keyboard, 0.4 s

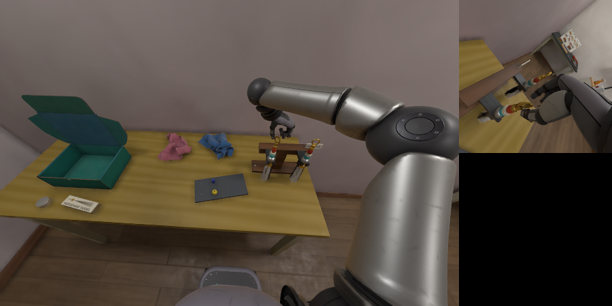R 177 380 406, 0 100 0, 100 0 5, 15, tips 12 20 105, 12 59 106, 6 37 62, -8 33 56. Base. Camera 693, 0 76 65, 100 0 0

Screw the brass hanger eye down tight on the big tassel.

> a1 r9
